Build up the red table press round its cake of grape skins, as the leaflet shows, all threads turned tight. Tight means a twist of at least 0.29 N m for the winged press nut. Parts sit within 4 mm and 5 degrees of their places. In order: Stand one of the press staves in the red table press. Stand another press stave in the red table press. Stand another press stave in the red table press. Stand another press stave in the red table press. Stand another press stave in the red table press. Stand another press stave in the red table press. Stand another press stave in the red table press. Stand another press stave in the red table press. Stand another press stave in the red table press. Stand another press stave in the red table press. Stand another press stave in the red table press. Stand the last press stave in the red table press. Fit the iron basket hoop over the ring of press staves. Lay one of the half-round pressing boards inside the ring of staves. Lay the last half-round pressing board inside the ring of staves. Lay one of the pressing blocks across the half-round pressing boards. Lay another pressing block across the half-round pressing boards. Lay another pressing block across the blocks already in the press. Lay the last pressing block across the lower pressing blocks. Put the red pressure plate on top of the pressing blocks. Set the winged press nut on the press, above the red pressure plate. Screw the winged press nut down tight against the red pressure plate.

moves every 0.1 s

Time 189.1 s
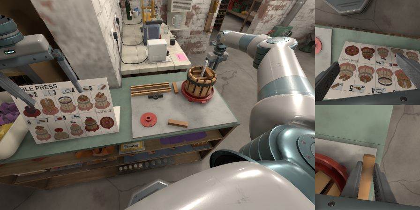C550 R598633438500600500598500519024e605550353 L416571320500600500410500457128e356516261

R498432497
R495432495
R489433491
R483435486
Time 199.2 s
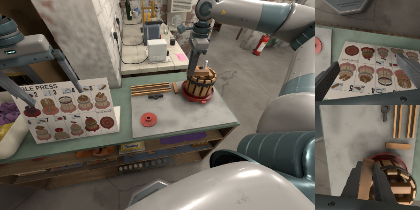C550 R544588384499600500498500600024e618530343 L416571321500600500410500457128e356516262

R526457545501493499500
R525457546501493499500
R526459546501493499500
R526472547501493499500e483487509
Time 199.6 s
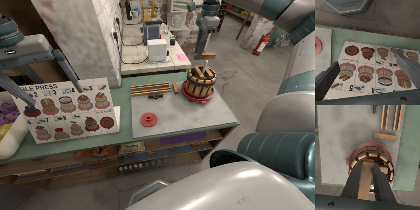C550 R553574400499600499490501599024e615527344 L416571321500600500410500457128e356516262

R526490545501493499500
R520518534501495499500
R512542521501497499500
R505556509
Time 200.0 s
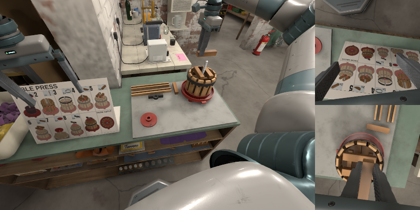C550 R559581411500600499484501599024e612527346 L416571321500600500410500457128e356516262

R501557502
R500545499
R500530498
R499515498
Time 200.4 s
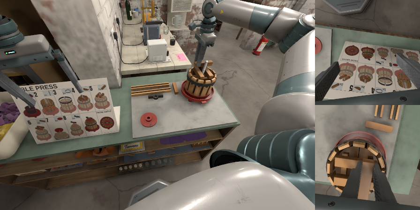C550 R559596411500600500484500599024e614534346 L416571321500600500410500457128e356516262

R499506498
hold
hold
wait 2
R499501499
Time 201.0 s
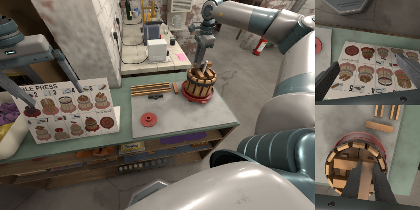C550 R559597411500600500484500599024e614535346 L416571321500600500410500457128e356516262

R499503499
R499505499
R499505498
R500504498
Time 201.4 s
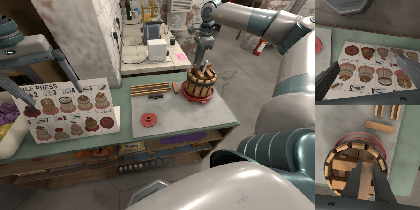C550 R559599411500600500484500599024e614535346 L416571321500600500410500457128e356516262

hold
hold
R500499499500499500514
Re497496501
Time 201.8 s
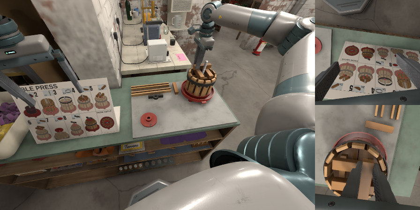C550 R559600411500600500484500599033e615536346 L416571321500600500410500457128e356516262

hold
hold
R499497498
R499488498
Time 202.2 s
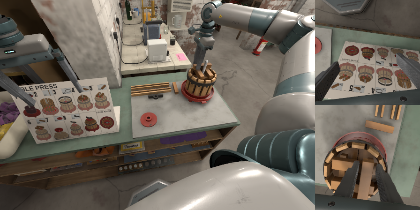C550 R559599411500600500483500599038e614534346 L416571321500600500410500457128e356516262

R499476498
R497460500500496500500
R492450502500490500500
R484460506500476500500
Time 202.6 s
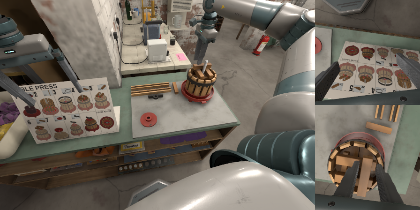C550 R558589412500600500479500598038e613531346 L416570321500600500410500457128e356516262

R475482510500461500500
R468508514500450500500e469498519
R465527516500446500500
R465539516501444500500
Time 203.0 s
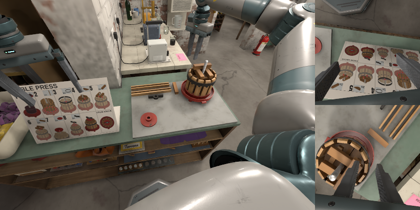C550 R549588416500600499434500575038e604529352 L416571321500600500410500457128e356516262

R465546515501444500500
R467552514501447500500
R470557513501452500500
R475562510501461500500
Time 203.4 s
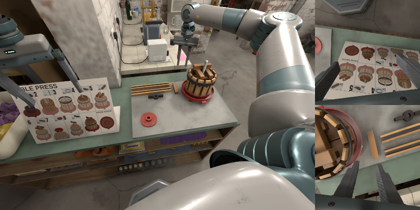C550 R538605422500600499403500523038e595536358 L416571321500600500410500457128e356516262

R480564508501469500500e476528513
R487564505500479500500e481527509
R492560502500487501500
R496549500501493501500
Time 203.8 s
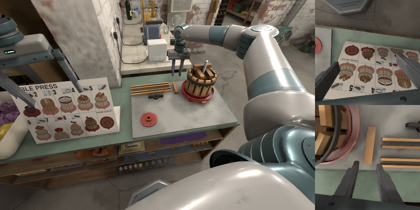C550 R533627424500600499400500494038e589545361 L416571321500600500410500457128e357516262

R498535499
R499519499501499500500
R500508499
hold
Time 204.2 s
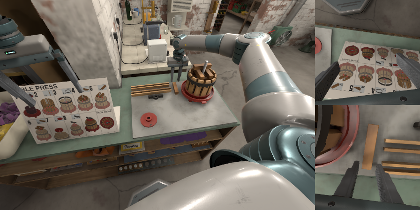C550 R532637424500600500400500491038e588550362 L416571320500600500410500457128e356516262

hold
hold
R500502499
R500507499
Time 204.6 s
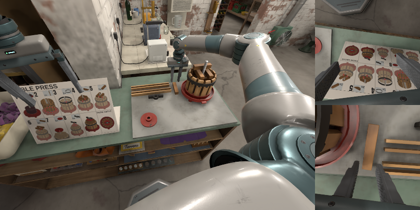C550 R532637425500600500400500491038e588550362 L416571321500600500410500457128e356516262

R500515499500501500500
R500520499
R500519499
R500515498
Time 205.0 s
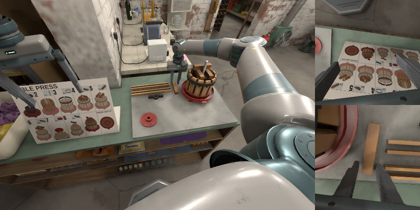C550 R533644424500600500400500492038e587553362 L416571321500600500410500457128e356516262

R500508499
hold
hold
R499499498500500500462
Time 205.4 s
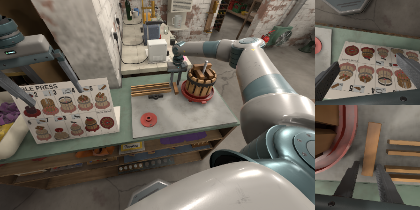C550 R533646425500600500400500492038e586555362 L416571321500600500410500457128e356516262

hold
hold
R500499499
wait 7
R500493499
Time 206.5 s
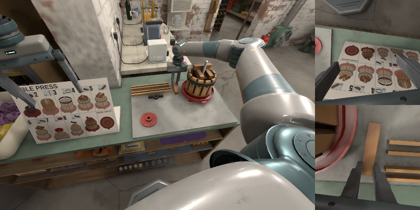C550 R533646425500600500400500492024e586555362 L416571321500600500410500457128e356516262

R500485499
R500470499
R500456498
R501443498500501500500
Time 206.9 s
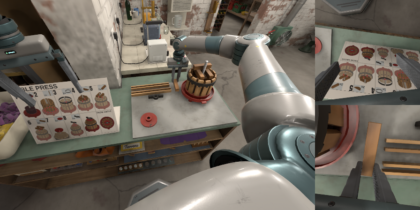C550 R533636425500600500400500492024e588551362 L416571320500600500410500457128e356516262

R502436497500502500500e503469498
R504432495500504500500e506469496
R507432492500507500500e507468495
R512434488500512500500e513473492
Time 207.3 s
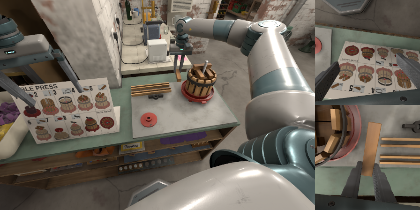C550 R534613423500600501400500498024e591541360 L416571321500600500410500457128e356516262

R517436484499517500500e515473490
R523440479499523500500e521476487
R529444474499529500500
R534451469499535500500
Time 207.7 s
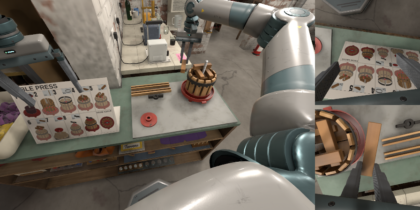C550 R542594416499600500403499526024e600532355 L416571321500600500410500457128e356516262

R540457465500540499500
R544462464499543499500
R547465464499545500500
R549466467499546500500
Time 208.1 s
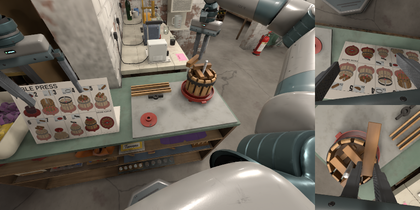C550 R557581405500600500427499569024e613529346 L416571321500600500410500457128e356516262

R552468472499546500500
R554476482499545500500
R554489492499541499500e524505479
R543514499500531499500
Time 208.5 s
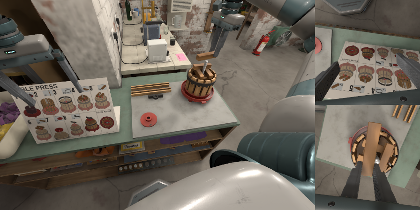C550 R575575400499600500470500595024e625531337 L416571321500600500410500457128e356516262

R530538501500521499500
R516552501500511499500
R508554500500505500500
R503543499
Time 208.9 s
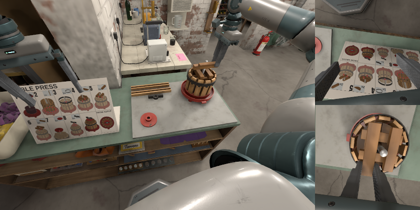C550 R581591401500600499483501599024e629537333 L416571321500600500410500457128e356516262

R500529498
R499515498
hold
hold
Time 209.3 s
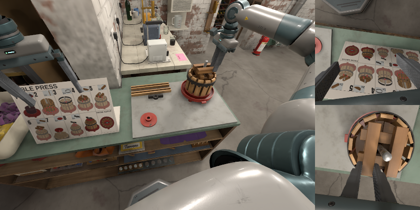C550 R581597401500600500484500599024e631540332 L416571321500600500410500457128e356516262

R500499499
hold
hold
R499499498
R498502498
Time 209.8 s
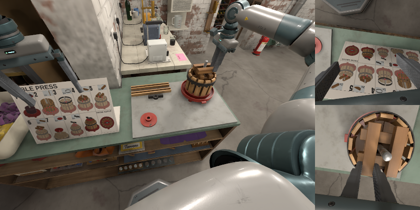C550 R581597401500600500483500599024e631540332 L416571321500600500410500457128e356516262

R498504499
R499505499
R499504499
hold
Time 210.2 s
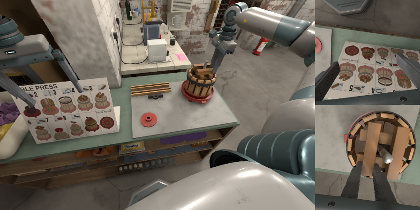C550 R580599401500600500483500599024e631540332 L416571321500600500410500457128e356516262

hold
hold
R500500498500501500514
hold
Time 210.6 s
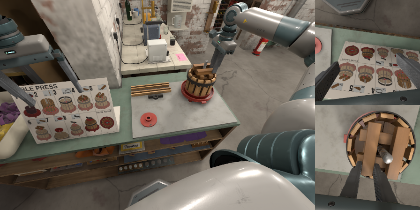C550 R580600401500600500484500599038e631540332 L416571321500600500410500457128e356516262

hold
R499498499
R499491499
R499479499
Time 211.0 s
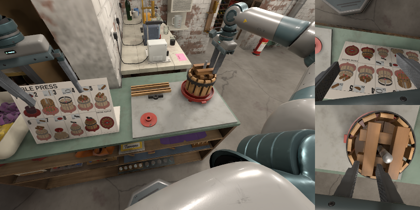C550 R580599401500600500484500599038e631540332 L416571321500600500410500457128e356516262

R497473489
R494475471
R490485453500500500524
R488495441
